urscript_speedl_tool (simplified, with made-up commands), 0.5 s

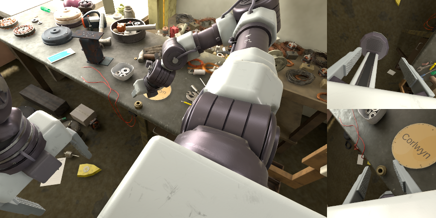R -99 554 520, -41 82 39, 85 20 49, 59. L -190 336 97, 0 100 0, 49 0 87, 104. Camera 624, 0 79 62, 100 0 0

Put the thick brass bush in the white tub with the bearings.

right: speedl(in_tool([-0.009, -0.040, 0.022, -0.05, 0.16, -0.51]), a=5)
right: rq_move(110)
left: speedl(in_tool([0.000, 0.000, 0.000, 0.00, 0.00, 0.00]), a=5)
left: rq_move(0)
